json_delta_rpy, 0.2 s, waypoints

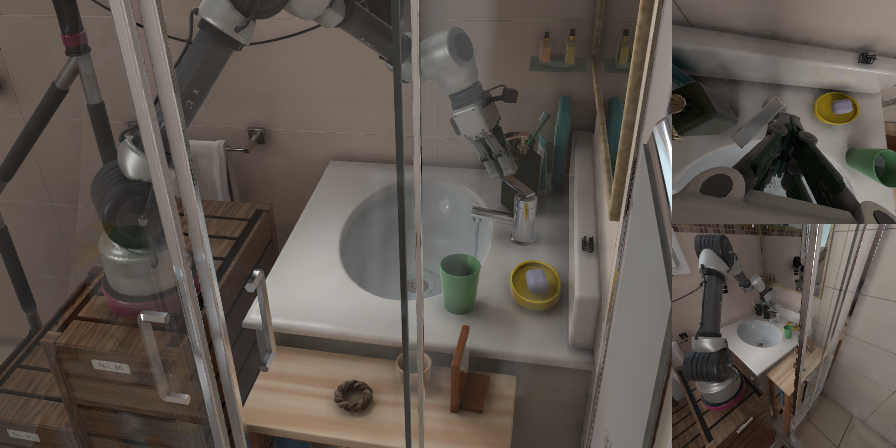R 865 251 168, 45 -11 -89, -22 -98 1, 0. Camera 925 -1038 878, -25 80 -54, 96 25 -7

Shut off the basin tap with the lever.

{"arm": {"position": {"x": 15.3, "y": 36.5, "z": -1.9}, "rotation": {"roll": 0.3, "pitch": 0.4, "yaw": 2.0}}}
